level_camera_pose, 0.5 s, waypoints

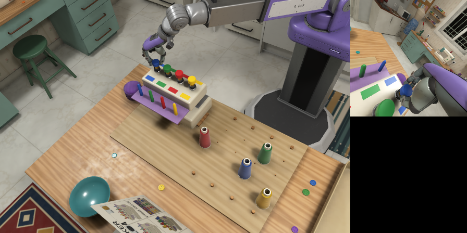R -170 783 831, 1 100 -1, -98 1 20, 24, tips 15 27 122, 24 65 123, 6 66 123, -8 29 70, -17 30 60. Base. Camera 1037, -9 81 58, 99 11 0
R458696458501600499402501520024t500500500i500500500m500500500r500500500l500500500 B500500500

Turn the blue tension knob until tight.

R458696458500600500474500596009t500509497i499495499m500495498r500499495l500500497
